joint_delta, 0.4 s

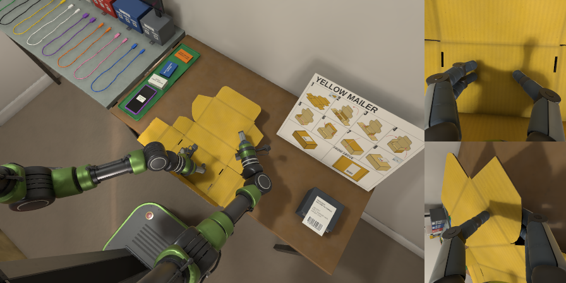R joints 8 17 46 103 -60 43, 664 -138 851, 61 43 -66, -28 -66 -69, 18, tips 0 -18 145, 12 17 146, -12 17 146. L joints -32 -4 86 27 -44 95, 481 -23 828, 50 5 -87, -4 -100 -8, 62, tips 0 40 145, 12 -39 146, -12 -39 146. Torso joints 747. Base. Camera 291 -267 1757, 29 24 -93, 59 -80 -2

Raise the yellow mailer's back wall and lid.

R500504495500501499510t500495501i500505500m500505500 L501506464512526480502t500501500i500499500m500500500 B500500500
